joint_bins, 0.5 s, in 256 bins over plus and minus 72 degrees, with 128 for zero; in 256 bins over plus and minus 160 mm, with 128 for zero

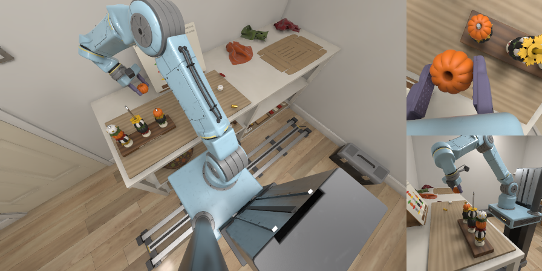R joints -1 39 28 83 -59 117 -41, 520 114 258, -45 -30 -84, -56 83 0, 46. Torso joints 555. Camera -8 148 702, 37 -27 -89, -58 -81 0

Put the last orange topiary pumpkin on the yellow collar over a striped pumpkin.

112 127 129 117 126 146 129 129 128
